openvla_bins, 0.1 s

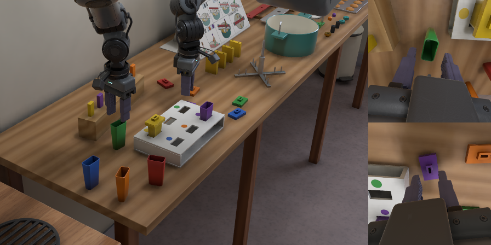R 10 -109 1872, -4 85 53, 28 -50 82, 30. L -187 -27 1630, -4 85 53, 78 36 -52, 44. Base. Camera 969, 4 -85 -53

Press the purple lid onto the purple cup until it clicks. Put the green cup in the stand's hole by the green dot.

127 135 133 128 128 128 80 128 135 132 128 130 129 119 128 128 128
